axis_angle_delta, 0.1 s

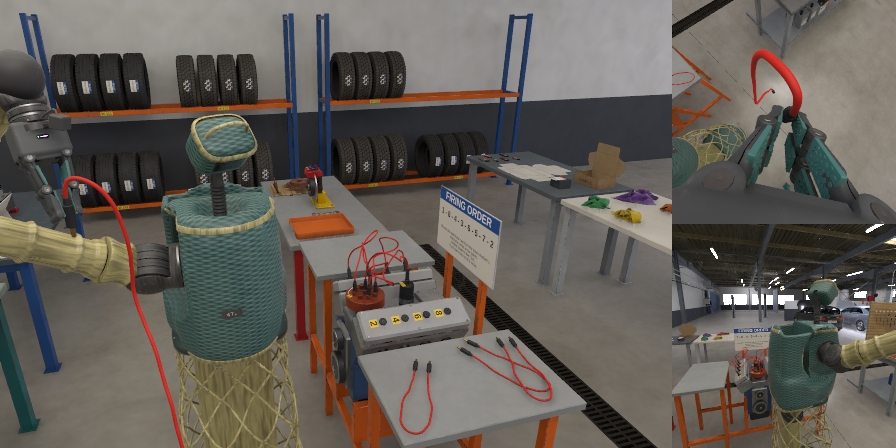R 610 -273 853, 39 22 -89, 50 -86 0, 15. Base. Camera 1480 -49 1128, -89 26 -37, 28 96 -1

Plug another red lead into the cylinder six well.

position: -0.4 0.0 0.2; rotation: 0.30 -0.95 -0.05 0.3; gripper: 0.1
base: 0.1 0.0 0.4
